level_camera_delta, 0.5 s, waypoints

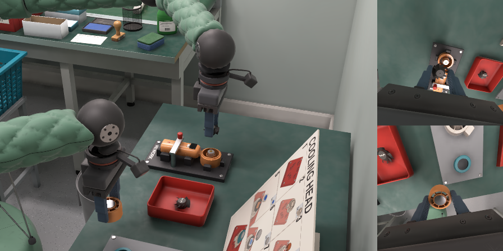R -156 729 794, 0 100 0, -27 0 -96, 50. L 64 693 1043, -1 100 1, -27 1 -96, 37. Camera 801, 1 55 83, 100 -1 0

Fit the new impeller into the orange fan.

R500500501500500500490 L500515482499500500463
